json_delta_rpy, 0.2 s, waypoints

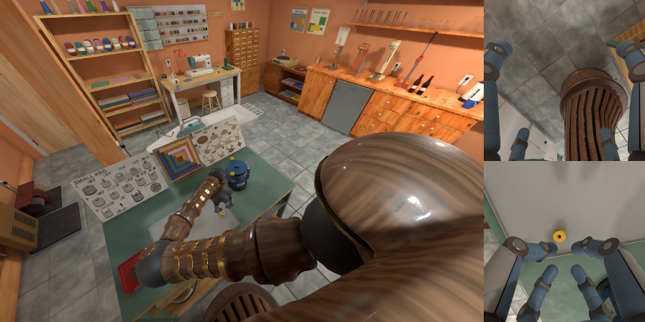R 565 -241 900, 0 -1 -100, 58 -82 0, 37, tips 0 -28 179, 29 0 179, 0 28 179, -28 0 179. L 49 564 866, 0 0 -100, 97 23 0, 195, tips 0 110 179, 110 0 179, 0 -110 179, -110 0 179. Base. Head -36 46. Camera 97 -44 1791, 56 -41 -72, -59 -81 0

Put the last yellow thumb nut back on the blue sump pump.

{"right": {"position": {"x": -7.1, "y": 10.6, "z": -18.4}, "rotation": {"roll": 0.3, "pitch": -0.3, "yaw": 12.5}, "thumb": {"thumb_x": 0.0, "thumb_y": 0.3, "thumb_z": 0.3}, "index": {"index_x": 0.1, "index_y": 0.0, "index_z": 0.0}, "middle": {"middle_x": -0.8, "middle_y": 1.1, "middle_z": 0.4}, "ring": {"ring_x": -0.3, "ring_y": 0.1, "ring_z": 0.1}}, "left": {"position": {"x": 0.1, "y": 0.1, "z": -0.2}}}
